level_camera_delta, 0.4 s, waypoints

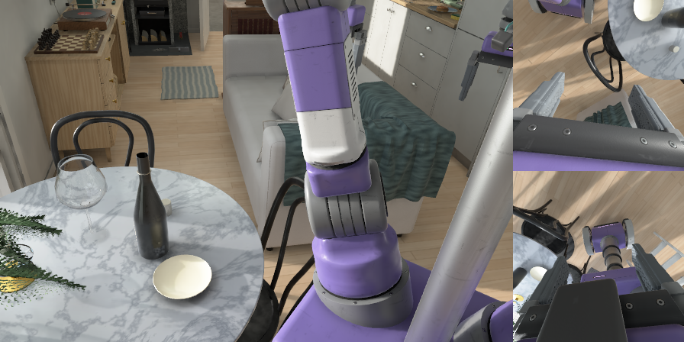R 481 308 758, 0 100 0, 83 0 -56, 94. L 152 270 790, -2 100 -1, -82 -1 57, 94. Camera 835, 2 55 84, 100 -4 0

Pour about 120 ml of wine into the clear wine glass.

R500500500 L463553508489509519500
